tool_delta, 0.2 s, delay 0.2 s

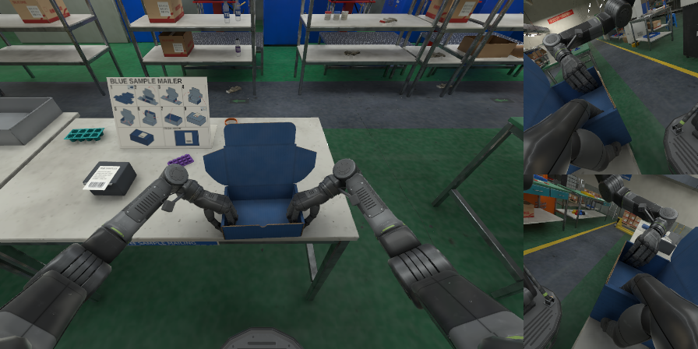R 122 623 365, -17 93 -32, -98 -20 -6, 3, tips 16 38 123, 19 56 125, 4 56 123, -12 56 121, -28 59 109. L -117 623 355, 19 93 -30, -98 20 -2, 4, tips 17 -39 123, 22 -58 124, 4 -58 123, -12 -57 121, -27 -61 109. Base. Head 0 46. Camera 1446, 0 72 69, 100 0 0

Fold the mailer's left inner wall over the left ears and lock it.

R454498487497498506497t502525489i501486494m501497499r500498499l501498500 L444501484501500502496t502472486i499512495m501504498r500504499l500502500 B500500500
